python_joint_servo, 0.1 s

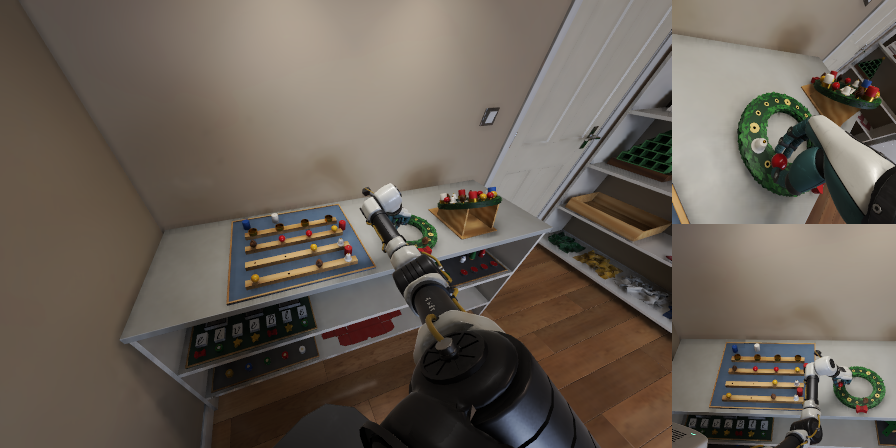R joints 34 44 53 3 -77 63, 438 -706 893, -1 1 -100, 8 -100 -2, 19, tips 15 27 124, 24 60 125, 6 62 125, -10 43 56, -22 42 51. Torso joints 359. Base. Camera 70 -64 1473, 58 -52 -63, -66 -75 2
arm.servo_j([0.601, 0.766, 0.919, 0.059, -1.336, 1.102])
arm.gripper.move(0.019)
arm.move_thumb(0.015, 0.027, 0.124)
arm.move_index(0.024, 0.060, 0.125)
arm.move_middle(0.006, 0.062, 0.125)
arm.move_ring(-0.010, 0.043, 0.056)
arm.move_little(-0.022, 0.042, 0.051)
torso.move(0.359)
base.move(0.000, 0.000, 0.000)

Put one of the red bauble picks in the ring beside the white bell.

arm.servo_j([0.700, 0.741, 0.788, 0.028, -1.318, 1.029])
arm.gripper.move(0.004)
arm.move_thumb(0.016, 0.038, 0.121)
arm.move_index(0.023, 0.055, 0.123)
arm.move_middle(0.006, 0.055, 0.123)
arm.move_ring(-0.011, 0.042, 0.056)
arm.move_little(-0.021, 0.042, 0.051)
